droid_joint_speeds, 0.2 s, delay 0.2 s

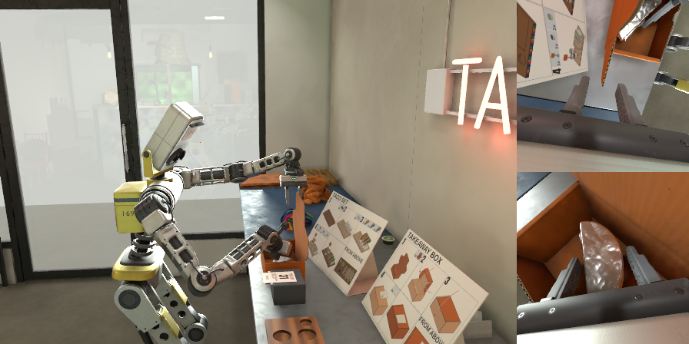R joints 37 27 -36 98 -121 67 -19, 527 -62 60, 38 61 -69, 84 -53 0, 68. L joints 90 14 -60 50 -100 106 -54, 583 108 231, 1 -21 -98, -100 -2 -1, 40. Torso joints 387. Base. Camera 366 -1575 757, 4 97 -22, 100 -4 -2

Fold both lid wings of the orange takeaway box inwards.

[0.17, 0.03, 0.04, 0.15, 0.06, 0.21, 0.18, 0.38, 0.00, 0.00, 0.00, 0.01, 0.00, 0.00, 0.00, 0.64, 0.000, 0.000, 0.000, 0.00]
